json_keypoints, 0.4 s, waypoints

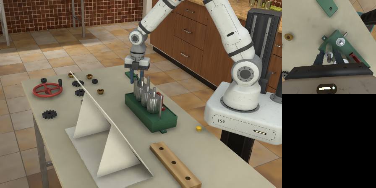R 117 -477 123, 0 0 -100, -26 96 0, 35. Base. Camera 1325 170 776, -79 -40 -47, -47 88 4
{"arm": {"points": [117.3, -476.6, 242.8, 124.4, -503.3, 122.8, 110.1, -450.5, 122.7]}, "base": [0.0, 0.0, 0.000]}

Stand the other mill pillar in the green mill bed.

{"arm": {"points": [117.6, -476.1, 257.9, 125.8, -506.9, 138.0, 109.4, -446.3, 137.8]}, "base": [0.1, 0.0, 0.000]}
